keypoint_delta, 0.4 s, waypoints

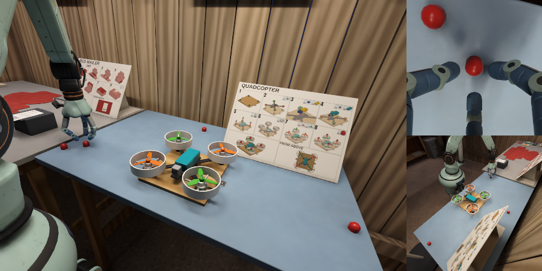R -445 359 661, 0 100 1, 67 -1 74, 35, tips 0 -26 146, 22 13 146, -22 13 146. Base. Camera 406, 3 45 90, 100 -7 0

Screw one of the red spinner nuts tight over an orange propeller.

R501529501496501496502501503t500500500i500500500m500500500 B500500500
